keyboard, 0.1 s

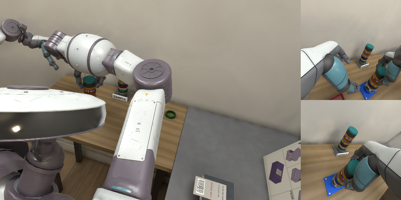R -218 627 893, 0 100 0, 89 0 46, 50, tips 21 22 153, 30 92 154, 6 92 154. L -360 575 982, 61 70 -36, -51 1 -86, 50, tips 21 -10 154, 21 -106 155, 8 -54 93. Camera 792, 7 61 79, 99 -12 0

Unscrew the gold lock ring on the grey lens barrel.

R> f1 w1 q11 x16
